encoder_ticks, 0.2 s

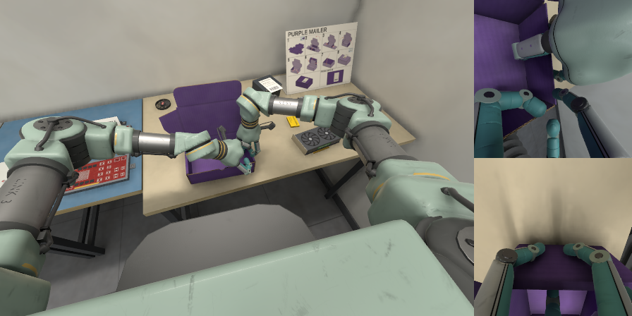R joints 71 30 -88 86 -136 98 56, 527 -160 34, 0 0 -100, -88 48 0, 28, tips 0 -23 147, 21 16 146, -15 8 148. L joints 79 15 -109 103 -143 33 43, 452 -146 90, 19 -70 -68, 40 -58 71, 14, tips 0 7 150, 16 -10 109, -17 -9 108. Torso joints 444. Base. Head -13 55. Camera 92 -16 629, 56 -13 -82, -22 -98 0
2853,2389,1047,3027,500,3160,2683,28,0,-23,147,21,16,146,-15,8,148,2945,2216,803,3222,423,2428,2534,14,0,7,150,16,-10,109,-17,-9,108,444,0,0,2048,1904,2676

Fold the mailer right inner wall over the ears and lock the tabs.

2851,2387,1048,3022,502,3158,2681,13,0,-22,147,17,18,146,-9,5,146,2939,2206,789,3200,437,2429,2529,15,0,-9,142,16,-9,109,-17,-10,108,444,0,0,2048,1905,2676
